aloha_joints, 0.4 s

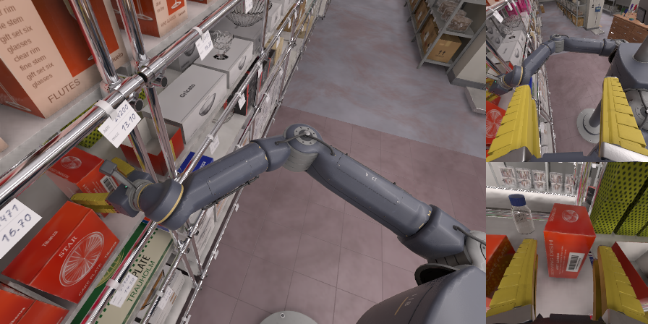R joints 99 -5 -90 78 49 -75 -79, 753 257 128, 89 35 -29, 37 -93 0, 96. L joints 80 50 10 121 -89 124 -20, 290 295 333, 22 -89 -40, -97 -25 3, 110. Camera 281 255 635, 43 -47 -77, -69 -72 5
[1.393, 0.878, 0.182, 2.108, -1.558, 2.160, -0.350, 1.00, 1.722, -0.094, -1.565, 1.365, 0.862, -1.316, -1.383, 0.87]

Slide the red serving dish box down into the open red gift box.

[1.393, 0.878, 0.183, 2.108, -1.558, 2.160, -0.350, 1.00, 1.714, -0.138, -1.573, 1.231, 0.839, -1.212, -1.458, 0.87]
